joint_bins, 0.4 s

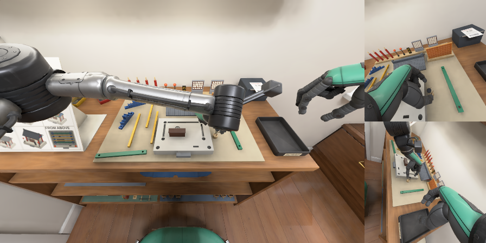R joints 143 98 -105 120 113 -79 -25, 419 -330 188, 2 1 -100, 64 77 2, 31, tips 15 24 124, 24 69 125, 6 70 125, -10 40 66, -21 39 60. L joints 111 12 -95 112 53 -85 125, 471 -122 80, 9 -33 -94, -96 -27 0, 23, tips 15 -21 125, 15 -73 126, 6 -44 74, -10 -40 66, -21 -39 60. Torso joints 153. Base. Head 0 33. Camera 195 0 391, 68 0 -73, 0 -100 0

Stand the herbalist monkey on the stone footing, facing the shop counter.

128 128 128 128 128 128 128 81 128 128 128 128 128 128 128 128 128 128 128 128 128 128 128 127 128 127 128 126 128 129 60 128 128 128 128 128 128 128 128 128 128 128 128 128 128 128 128 128 128 128 128 128
